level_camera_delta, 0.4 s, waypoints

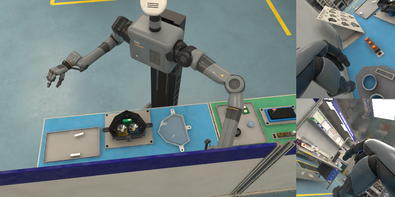R -606 1213 944, -47 62 -63, -37 -78 -50, 44, tips 17 5 124, 27 87 125, 6 44 75, -13 40 67. L 158 1296 442, -15 98 -8, 98 16 12, 34, tips 17 -21 124, 26 -72 125, 6 -72 124, -13 -40 67. Base. Camera 2322, -2 82 57, 100 2 0

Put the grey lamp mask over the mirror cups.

R500500500500500500501t500500500i500500500m500500500r500500499 L498622493509519485499t500500500i500501500m500500500r500500500 B500500500
